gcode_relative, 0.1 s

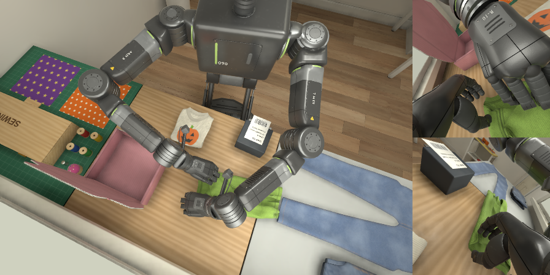R 468 -37 36, 1 7 -100, 9 99 7, 38, tips 15 21 124, 21 73 125, 4 74 125, -13 73 122, -28 75 109. L 584 -47 35, 0 0 -100, 0 100 0, 44, tips 14 -17 124, 21 -76 125, 4 -76 125, -13 -77 122, -27 -78 110. Base. Camera 613 -1 779, -36 -8 -93, -19 98 -1

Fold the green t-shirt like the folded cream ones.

T1 G91 G1 X0.1 Y-0.1 Z-4.0 A0.0 B0.0 C0.0 S37.5
T2 G91 G1 X-1.2 Y0.1 Z-3.8 A0.5 B0.0 C0.0 S44.1
